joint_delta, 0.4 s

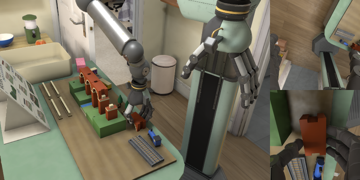R joints 73 26 -116 107 -62 -24 3, 377 -105 54, 0 1 -100, -97 26 0, 42, tips 0 -31 145, 23 28 147, 0 28 147, -23 28 147. L joints 134 32 -131 95 -72 34 -126, 563 254 444, 0 0 -100, 0 -100 0, 126, tips 0 76 145, 23 -74 147, 0 -74 147, -23 -74 147. Torso joints 886. Base. Camera 1055 432 729, -66 -54 -53, -65 76 2

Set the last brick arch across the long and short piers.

R500500500500500500500480t500524493i500487497m500488497r500487497 B500500500
